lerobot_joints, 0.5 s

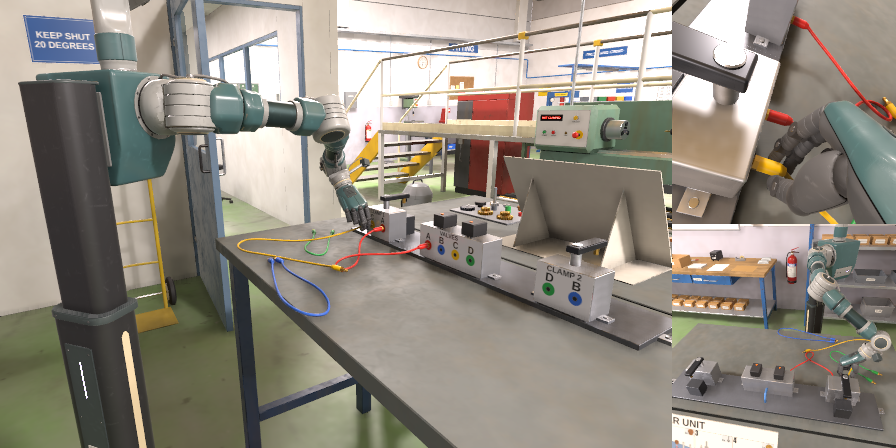R joints 85 36 -116 61 -100 90 -8, 595 -369 51, 23 -13 -96, -74 -66 -9, 6, tips 15 35 124, 24 58 126, 6 54 125, -10 40 62, -21 40 56. Torso joints 805. Base. Camera -683 -755 415, 90 34 -26, 34 -94 -2
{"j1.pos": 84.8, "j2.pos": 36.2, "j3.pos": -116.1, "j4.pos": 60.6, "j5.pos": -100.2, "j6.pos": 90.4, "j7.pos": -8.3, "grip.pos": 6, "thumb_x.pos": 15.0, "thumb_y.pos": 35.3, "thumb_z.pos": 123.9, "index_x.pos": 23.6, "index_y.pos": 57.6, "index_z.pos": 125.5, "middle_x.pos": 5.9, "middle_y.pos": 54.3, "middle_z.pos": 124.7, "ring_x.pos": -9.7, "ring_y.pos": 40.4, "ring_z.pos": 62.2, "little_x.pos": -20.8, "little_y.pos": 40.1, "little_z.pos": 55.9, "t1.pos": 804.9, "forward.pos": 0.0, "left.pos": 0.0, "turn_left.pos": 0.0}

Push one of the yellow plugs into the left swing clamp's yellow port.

{"j1.pos": 84.9, "j2.pos": 36.3, "j3.pos": -116.0, "j4.pos": 60.1, "j5.pos": -99.9, "j6.pos": 90.5, "j7.pos": -10.8, "grip.pos": 0, "thumb_x.pos": 17.8, "thumb_y.pos": 60.5, "thumb_z.pos": 114.0, "index_x.pos": 20.9, "index_y.pos": 43.8, "index_z.pos": 120.1, "middle_x.pos": 5.4, "middle_y.pos": 42.3, "middle_z.pos": 119.3, "ring_x.pos": -9.6, "ring_y.pos": 40.8, "ring_z.pos": 57.9, "little_x.pos": -21.0, "little_y.pos": 40.7, "little_z.pos": 52.7, "t1.pos": 805.0, "forward.pos": 0.0, "left.pos": 0.0, "turn_left.pos": 0.0}
